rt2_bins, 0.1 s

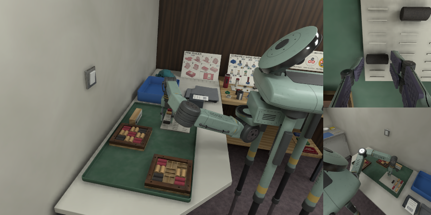R 654 -179 49, 0 0 -100, -100 0 0, 50. Base. Camera 515 989 741, 13 -88 -46, -98 -18 6

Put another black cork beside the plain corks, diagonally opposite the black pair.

0 128 128 128 128 128 128 171 128 128 128
